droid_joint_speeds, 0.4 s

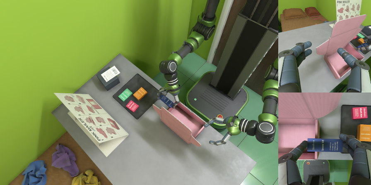R joints -2 1 99 39 -80 78, 564 -141 125, 44 -2 -90, 7 -100 6, 85, tips 0 -53 145, 12 46 147, -12 54 146. L joints 16 5 99 71 -99 31, 601 167 252, 73 -51 -47, -57 -82 0, 68, tips 0 44 145, 12 -42 147, -12 -42 147. Torso joints 758. Base. Camera 948 182 1304, -24 -37 -90, -68 72 -12

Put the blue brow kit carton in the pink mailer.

[-0.47, 0.32, -0.43, -0.17, 0.35, 0.32, 0.44, 0.000, 0.000, 0.000, 0.000, 0.000, 0.000, 0.000, 0.000, 0.000, 0.00, 0.00, 0.00, 0.00, 0.00, 0.00, 0.46, 0.000, 0.000, 0.000, 0.000, 0.000, 0.000, 0.000, 0.000, 0.000, 0.000, 0.000, 0.000, 0.000]
